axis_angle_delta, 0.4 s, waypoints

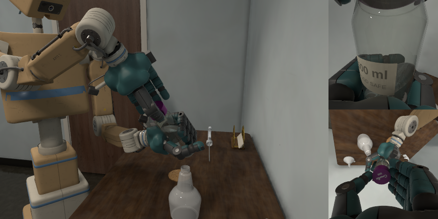R 619 205 380, -11 63 -77, -89 29 36, 46, tips 0 -44 180, 43 28 184, 14 28 184, -14 28 184, -43 27 184. L 664 338 287, 83 49 27, 55 -61 -58, 0, tips 0 54 182, 43 32 138, 14 32 138, -14 32 138, -43 32 138. Camera 1205 -149 547, -81 54 -25, 56 83 -1

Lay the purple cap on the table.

right position: 0.3 -0.2 0.1; rotation: 0.09 -0.64 0.76 30.9; gripper: 3.1; thumb: 0.0 2.0 -0.5; index: 0.0 -1.1 -0.3; middle: 0.0 -1.1 -0.3; ring: 0.0 -1.1 -0.3; little: 0.0 -1.1 -0.3
left position: -0.1 0.0 0.1; rotation: -0.73 0.17 -0.66 1.2; thumb: 0.0 -0.1 0.0; index: 0.0 0.1 -0.2; middle: 0.0 0.1 -0.2; ring: 0.0 0.1 -0.2; little: 0.0 0.1 -0.1
